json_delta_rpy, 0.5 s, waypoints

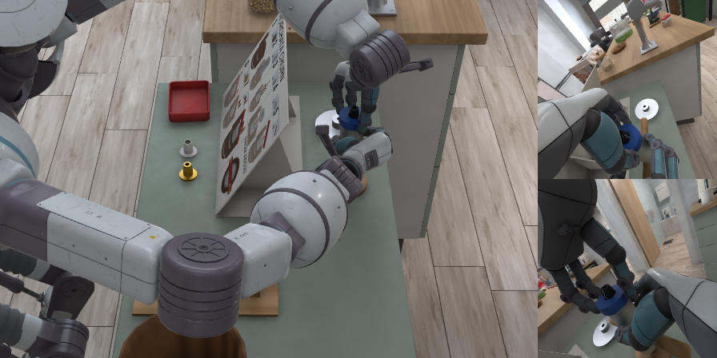R 800 80 898, -17 86 -49, 98 21 1, 41, tips 24 26 153, 30 87 154, 6 88 154. L 800 86 960, 1 -1 -100, 28 -96 1, 49, tips 21 -21 153, 31 -91 155, 5 -91 155. Base. Camera 535 -1176 2013, 5 72 -70, 100 -7 0

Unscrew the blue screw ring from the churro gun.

{"right": {"position": {"x": -1.1, "y": 0.3, "z": -8.8}, "rotation": {"roll": -0.4, "pitch": 0.8, "yaw": 0.0}, "grip": 0.22, "thumb": {"thumb_x": 3.3, "thumb_y": 50.1, "thumb_z": -20.0}, "index": {"index_x": -0.6, "index_y": -32.7, "index_z": -11.8}, "middle": {"middle_x": 0.4, "middle_y": -18.1, "middle_z": -5.8}}, "left": {"position": {"x": 0.4, "y": -0.4, "z": 0.0}, "rotation": {"roll": 0.1, "pitch": 0.7, "yaw": 11.1}, "grip": 0.29, "thumb": {"thumb_x": 5.2, "thumb_y": -50.8, "thumb_z": -17.6}, "index": {"index_x": -1.2, "index_y": 34.1, "index_z": -11.2}, "middle": {"middle_x": 1.3, "middle_y": 19.4, "middle_z": -6.3}}, "base": {"forward": 0.1, "left": 0.2, "turn_left": 0.0}}
